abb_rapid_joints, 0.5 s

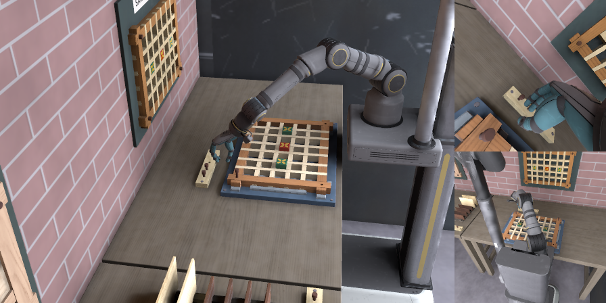R joints -30 54 5 68 -44 34 65, 591 296 75, -1 -1 -100, 100 0 -1, 21, tips 13 23 104, 18 56 105, 3 56 105. Torso joints 587. Base. Camera 281 1778 1072, 16 -83 -54, -98 -18 -2
MoveAbsJ [-30.5,53.7,5.2,68.1,-44.4,34.0,64.7], vmax, fine, tool0;
g_MoveTo 20.7;
Set_thumb [12.6,22.7,104.3];
Set_index [18.0,56.3,105.2];
Set_middle [3.3,55.7,105.4];
Set_torso [587.4];
Set_base [0.0,0.0,0.0];

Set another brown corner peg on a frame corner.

MoveAbsJ [-22.4,67.7,9.5,48.2,-40.8,36.0,51.0], vmax, fine, tool0;
Set_thumb [12.7,22.8,105.1];
Set_index [18.0,56.1,106.0];
Set_middle [3.3,55.8,105.4];
Set_base [-0.1,0.0,0.0];
